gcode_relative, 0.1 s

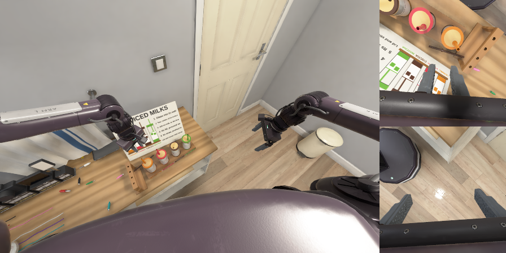R 386 -420 249, 9 25 -96, 94 -34 0, 110. L 452 189 245, 0 1 -100, -75 66 0, 26. Base. Camera 124 -21 831, 57 -10 -82, -18 -98 0

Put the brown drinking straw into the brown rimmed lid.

T1 G91 G1 X0.7 Y0.9 Z0.1 A-0.1 B0.1 C0.0 S110.0
T2 G91 G1 X0.7 Y0.9 Z-0.5
M100 (base) 7.0 9.5 2.4
